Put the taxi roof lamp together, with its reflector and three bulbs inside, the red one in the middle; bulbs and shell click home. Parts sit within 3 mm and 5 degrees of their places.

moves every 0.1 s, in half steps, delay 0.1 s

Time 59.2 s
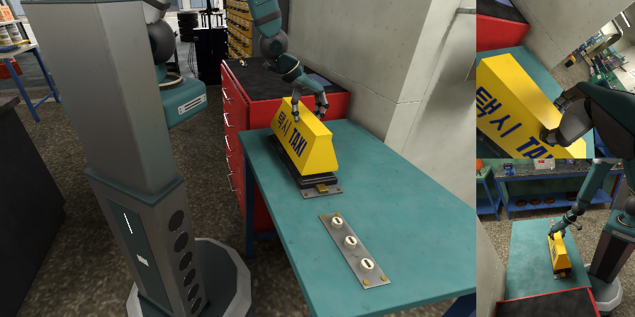C534 R548586424503599488598500519042t515516624i522573626m504573625e482453420

R502510494500500498500
R502514498
R500512500
R500510502
R498510502
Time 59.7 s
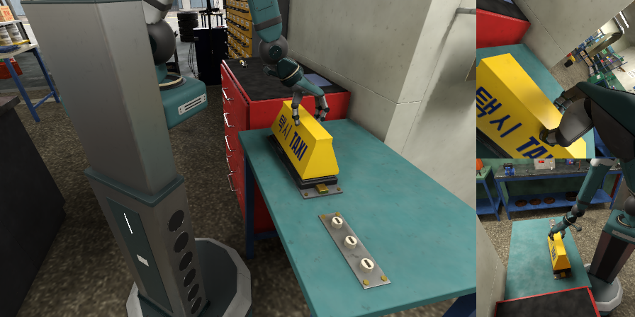C534 R548588423503599487598499519042t515516624i522573626m504573625e485455420

R498512502
R498516504
R500520508502500500500
R500512506
R500504504
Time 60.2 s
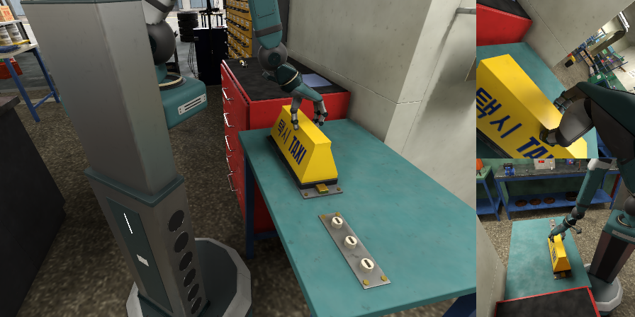C534 R548593424503599488598499519042t515516624i522573626m504573625e489457420

hold
hold
R500508502
R500514502
R500520502
R500524502
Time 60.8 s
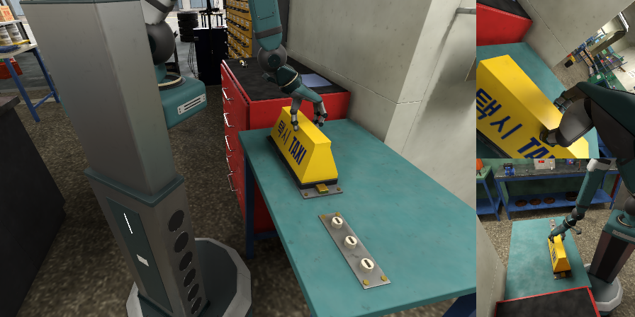C534 R548593424504599488598498519042t515515624i521572626m504573625e490458420

R498524502
R500524502
R500524502
R500520502
R498510502
